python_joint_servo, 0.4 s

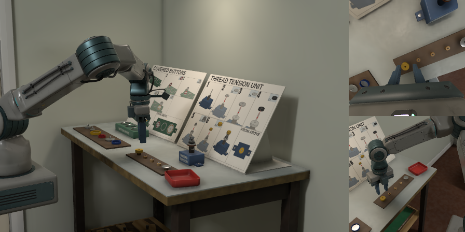R joints 65 59 86 115 -65 73 -109, 507 -61 68, 4 0 -100, -43 -90 -2, 32. Torso joints 426. Camera -390 -1490 469, 58 80 -19, 81 -59 0
arm.servo_j([1.129, 1.030, 1.502, 2.008, -1.129, 1.268, -1.896])
arm.gripper.move(0.032)
torso.move(0.426)

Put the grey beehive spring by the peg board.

arm.servo_j([1.219, 0.970, 1.533, 1.924, -1.249, 1.238, -1.915])
arm.gripper.move(0.027)
